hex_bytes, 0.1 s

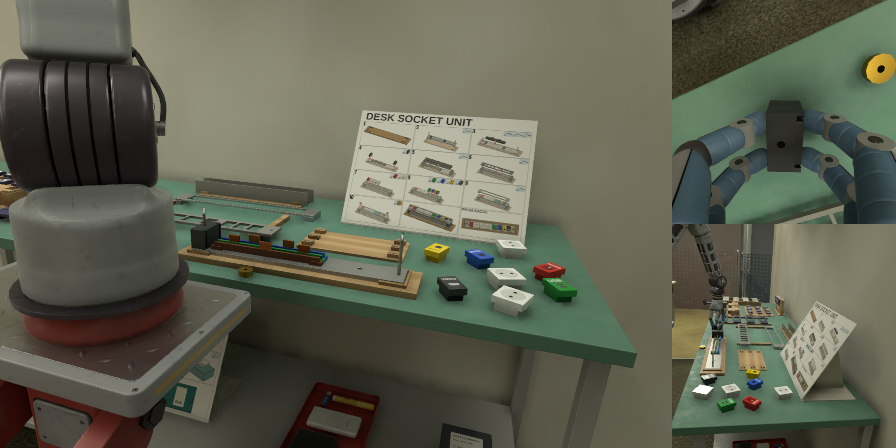R -421 282 837, 0 100 0, -78 0 63, 24, tips 18 -19 146, 18 21 146, -18 20 146, -18 -20 146. Base. Camera 322, 1 30 95, 100 -4 0

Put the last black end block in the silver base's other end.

8027FD7368018017F2EC8800800800800800800800800800800800800800800800
